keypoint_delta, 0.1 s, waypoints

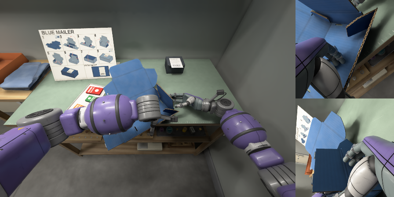R 121 432 344, -96 -6 -26, -26 39 88, 73, tips 15 4 124, 21 92 125, 4 92 125, -12 93 121. L 22 491 252, -3 98 -22, -11 -22 -97, 82, tips 15 1 124, 20 -93 125, 2 -98 124, -12 -90 122. Base. Head 0 50. Camera 518, 0 77 64, 100 0 0

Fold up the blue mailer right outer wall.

R481511493497509498499507510t500499500i500500500m500501500r500499501 L500508501500496499500499489t500498500i501500501m502503501r500500500 B500500501 E500499
